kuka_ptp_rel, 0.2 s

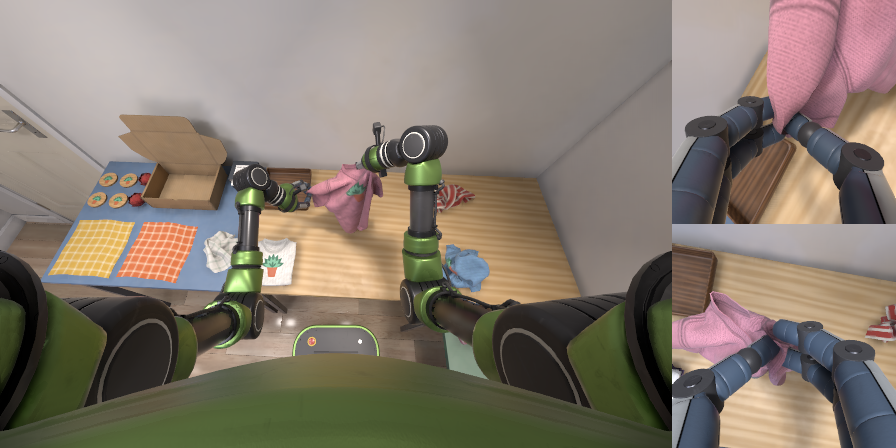R joints -6 14 121 38 -103 91, 588 -107 424, 56 1 -83, 17 -98 11, 0, tips 0 -11 144, 12 1 146, -12 1 145. L joints 1 8 97 39 -106 9, 591 96 270, 60 -48 -64, -80 -37 -48, 0, tips 0 6 146, 12 -6 147, -12 -5 146. Torso joints 818. Base. Head 0 63. Camera 97 0 1003, 45 0 -89, 0 -100 0

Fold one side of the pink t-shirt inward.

R: PTP_REL {A1 1.67, A2 0.54, A3 -0.93, A4 1.05, A5 0.67, A6 -0.21}
L: PTP_REL {A1 -0.86, A2 0.53, A3 2.65, A4 -2.04, A5 -0.65, A6 3.13}
